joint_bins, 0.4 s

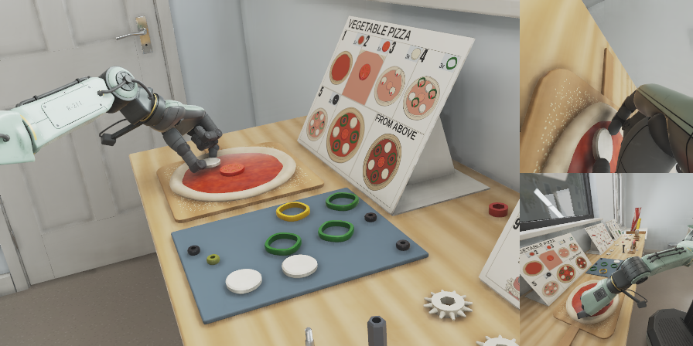R joints -22 16 76 -27 -49 -12, 698 150 881, 31 -49 -82, 85 53 0, 23, tips 23 26 129, 22 85 131, 8 53 80, -13 51 71. Torso joints 775. Base. Camera 103 -758 1299, 57 72 -39, 74 -66 -12

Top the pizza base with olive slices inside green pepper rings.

128 128 128 128 128 128 47 127 127 129 127 130 129 128 128 128 128 128 128 128 128 128 128
